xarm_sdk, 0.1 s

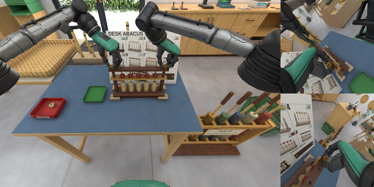R 602 -116 190, 1 2 -100, 22 -98 -1, 18, tips 14 29 124, 24 61 125, 6 63 125, -10 42 56, -22 42 51. L 597 133 192, 0 1 -100, 31 95 1, 18, tips 14 -28 124, 24 -62 126, 6 -62 125, -10 -43 56, -22 -42 51. Base. Camera 159 0 476, 68 0 -74, 0 -100 0
right.set_servo_cartesian([602.1, -115.9, 189.5, -179.2, -0.6, 12.8])
right.set_gripper_position(158)
right.move_thumb(14.4, 29.2, 123.5)
right.move_index(24.2, 61.2, 125.3)
right.move_middle(6.5, 62.9, 125.1)
right.move_ring(-10.1, 42.3, 56.1)
right.move_little(-21.9, 42.0, 51.2)
left.set_servo_cartesian([597.4, 133.3, 191.7, 179.5, 0.1, 162.1])
left.set_gripper_position(163)
left.move_thumb(14.4, -28.3, 124.2)
left.move_index(24.4, -61.5, 125.6)
left.move_middle(6.2, -61.9, 125.0)
left.move_ring(-9.9, -42.9, 55.6)
left.move_little(-21.9, -41.5, 50.8)
base.move(0.0, 0.0, 0.0)

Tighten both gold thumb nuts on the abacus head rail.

right.set_servo_cartesian([601.4, -113.9, 193.2, -179.2, -0.5, 13.1])
right.set_gripper_position(43)
right.move_thumb(14.4, 29.7, 123.5)
right.move_index(24.2, 61.3, 125.4)
right.move_middle(6.5, 63.0, 125.2)
right.move_ring(-10.6, 41.8, 56.6)
right.move_little(-21.2, 41.1, 51.9)
left.set_servo_cartesian([596.7, 135.8, 193.7, 179.4, 0.0, 162.1])
left.set_gripper_position(149)
left.move_thumb(14.3, -28.1, 124.3)
left.move_ring(-10.1, -42.6, 55.9)
left.move_little(-21.6, -41.5, 50.8)
base.move(0.1, -0.1, 0.0)
